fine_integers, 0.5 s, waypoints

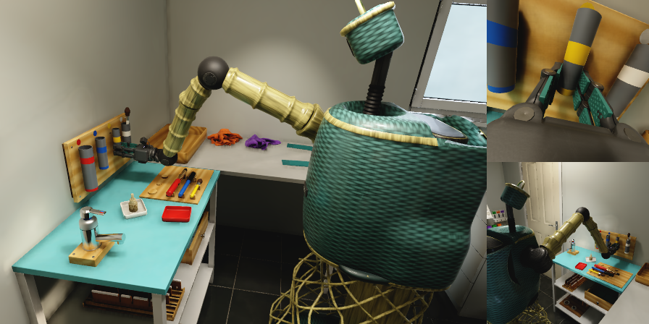R 999 -369 183, 100 -6 6, -6 -100 0, 30. Base. Camera 380 900 731, 3 -91 -40, -100 -7 7
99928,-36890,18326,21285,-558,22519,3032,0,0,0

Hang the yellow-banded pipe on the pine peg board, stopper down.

101116,-36929,17785,21297,-560,22503,0,-1,0,2
